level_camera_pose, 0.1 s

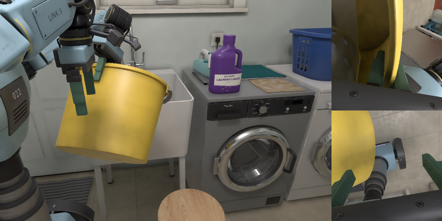R -183 188 465, 0 100 0, 15 0 -99, 110. L -209 199 657, -26 79 -56, -25 -61 -75, 9. Camera 1264, 0 43 90, 100 1 0
R454547366500600500515500401110 L448550414474579444475439425009

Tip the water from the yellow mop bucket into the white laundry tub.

L449545418479579442480439424000
